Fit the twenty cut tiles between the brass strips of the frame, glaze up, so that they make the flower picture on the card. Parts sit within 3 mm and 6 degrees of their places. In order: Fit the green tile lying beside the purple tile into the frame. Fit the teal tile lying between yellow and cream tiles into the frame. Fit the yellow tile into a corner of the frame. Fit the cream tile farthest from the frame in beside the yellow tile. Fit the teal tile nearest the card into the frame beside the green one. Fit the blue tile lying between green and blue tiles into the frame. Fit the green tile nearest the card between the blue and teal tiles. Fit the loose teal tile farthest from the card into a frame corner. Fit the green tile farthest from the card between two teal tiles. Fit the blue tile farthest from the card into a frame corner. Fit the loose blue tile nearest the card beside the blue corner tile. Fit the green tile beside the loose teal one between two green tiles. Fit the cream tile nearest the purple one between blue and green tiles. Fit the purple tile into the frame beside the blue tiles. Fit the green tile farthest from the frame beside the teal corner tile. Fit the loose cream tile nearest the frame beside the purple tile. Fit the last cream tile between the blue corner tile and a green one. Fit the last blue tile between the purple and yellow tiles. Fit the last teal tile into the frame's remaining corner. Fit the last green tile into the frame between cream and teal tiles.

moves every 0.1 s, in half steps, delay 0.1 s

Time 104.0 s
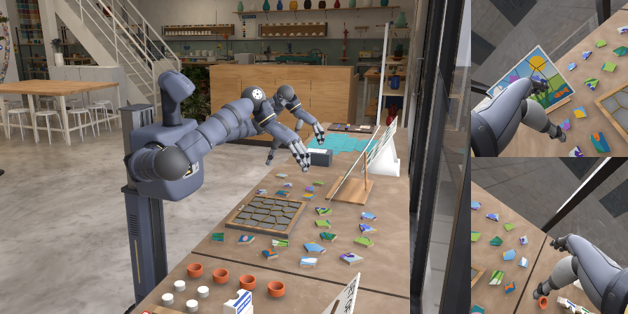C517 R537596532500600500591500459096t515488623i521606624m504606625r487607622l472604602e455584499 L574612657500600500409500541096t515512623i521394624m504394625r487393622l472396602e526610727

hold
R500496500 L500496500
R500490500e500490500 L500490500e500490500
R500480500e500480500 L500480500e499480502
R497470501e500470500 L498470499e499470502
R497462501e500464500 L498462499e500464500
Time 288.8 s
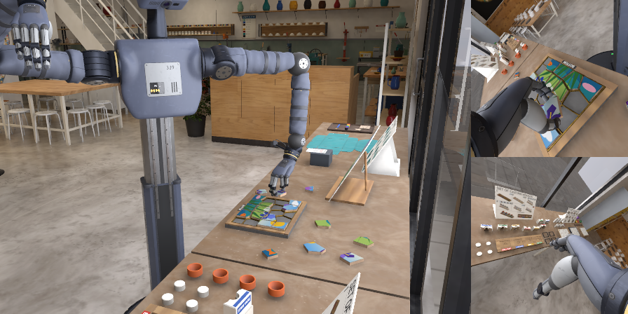C517 R388517486500600500535500406096t515488623i521606624m504606625r487607622l472604602e319515536 L541658629500600500560500580045t515485624i524423626m507426625r490458558l478458552e562533659

L491518465498454499500
L492518476498466499500
L495516485500480500500
L497512490500490500500
hold
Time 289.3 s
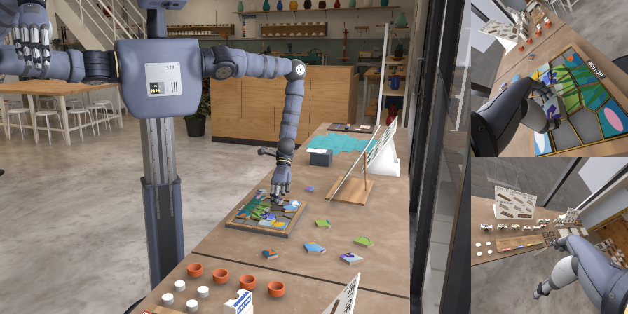C517 R388517486500600500535500406096t515488623i521606624m504606625r487607622l472604602e319515536 L539663621500600500527500596045t515485624i524423626m507426625r490458558l478458552e559540664

hold
hold
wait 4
L501504503500498500500
L501508503
L499514502500498500500
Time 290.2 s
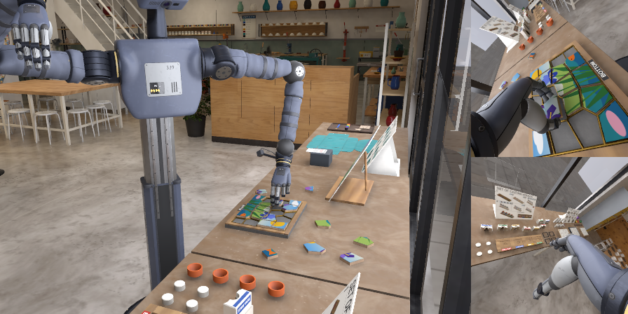C517 R388517486500600500535500406096t515488623i521606624m504606625r487607622l472604602e319515536 L539664620500600500525500597045t515485624i524423626m507426625r490458558l478458552e558542666

L500518500
L500516500
L500508500
hold
L500500500
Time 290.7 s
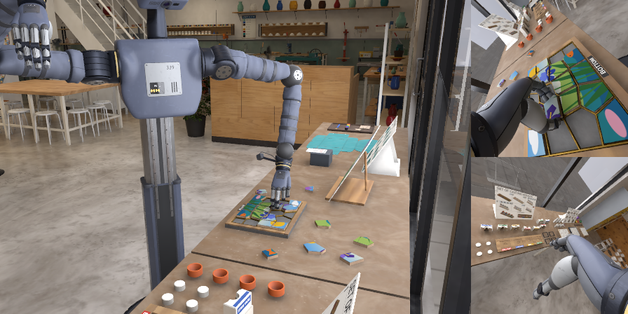C517 R388517486500600500535500406096t515488623i521606624m504606625r487607622l472604602e319515536 L539668620500600500524500597045t515485624i524423626m507426625r490458558l478458552e557545667

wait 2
Lt500496500i500502500m500502500
Lt500499500i500501500m500501500
Lt500502500i500499500m500498500
Lt500503500i500497500m500497500
L500500500t500504500i500496500m500496500
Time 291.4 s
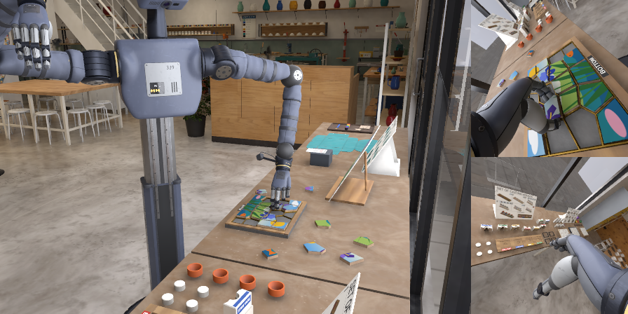C517 R388517486500600500535500406096t515488623i521606624m504606625r487607622l472604602e319515536 L539668620500600500524500597049t515487624i524422626m507424625r490458558l478458552e557545667

Lt500503500i500496500m500495500r500500501l500500501
Lt501500500m500495500r500500502
Lt500499500r501503504l501503503
Lr501503504l500501503
Lt500499500r500502503l500501502
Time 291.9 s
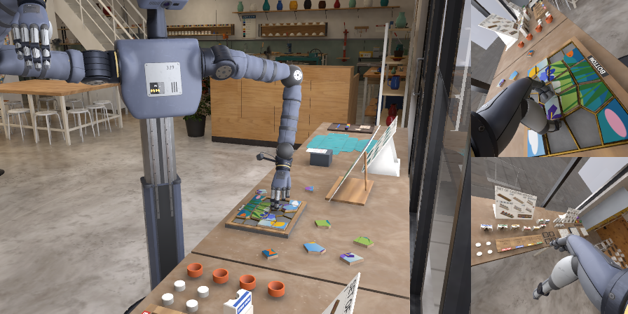C517 R388517486500600500535500406096t515488623i521606624m504606625r487607622l472604602e319515536 L539668620500600500524500597055t515489624i524418626m507418625r490461562l479460555e557545667

Li499500500r500500502l500500502
Lr500500502
Ll500500502
L502490501500502500500t500509500i500492500m500491500r500499502
L503474503500506500500t500511500i500490500m500489500l500500502
L510462512500518500500
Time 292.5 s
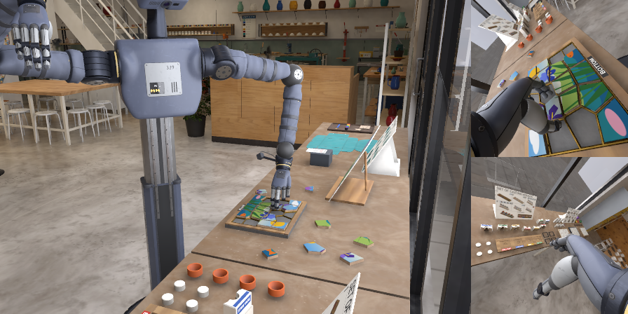C517 R388517486500600500535500406096t515488623i521606624m504606625r487607622l472604602e319515536 L539666620500600500525500597065t515493625i523413626m507413626r490461565l478460558e557544667

L520460522500532500500r500499501
L527466531500544500500t500501500
L531476539500554500500
L532486541500558500500
L533492544502560501500
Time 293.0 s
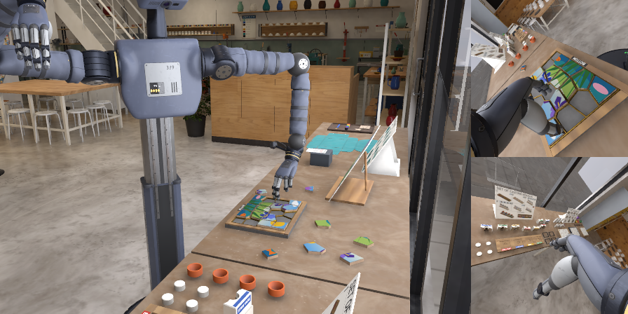C517 R388517486500600500535500406096t515488623i521606624m504606625r487607622l472604602e319515536 L545658628500600499559500581076t515499625i523408626m507407625r490460566l478460559e562533659

L533492544502562501500
L535494544502562501500
L535496544500562500500
L536496543500560500500
L536498543502560501500
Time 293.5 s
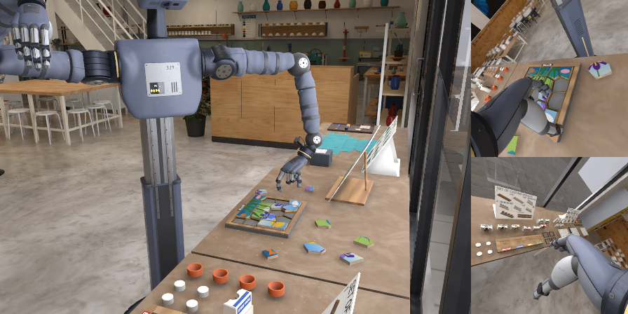C517 R388517486500600500535500406096t515488623i521606624m504606625r487607622l472604602e319515536 L555656640500600499593500536076t515499625i523408626m507407625r490460566l478460559e562533659

L534498542503562499500
L533500544501562498500
L534502542500562500500
L534504542500560500500
L536506543500560500500
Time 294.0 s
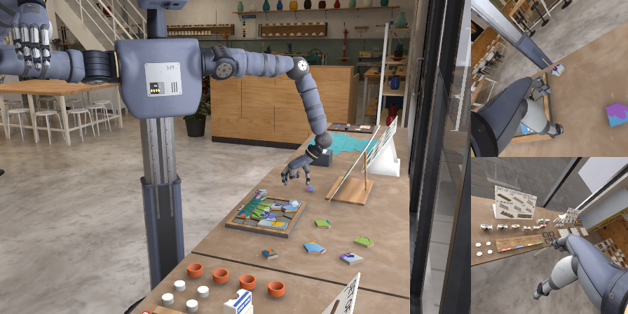C517 R388517486500600500535500406096t515488623i521606624m504606625r487607622l472604602e319515536 L565656652500600499596500474076t515499625i523408626m507407625r490460566l478460559e561537661

L534510542502560501500
L534512542503560499500
L534516542501562498500
L534518542500562500500
L535520540500560500500
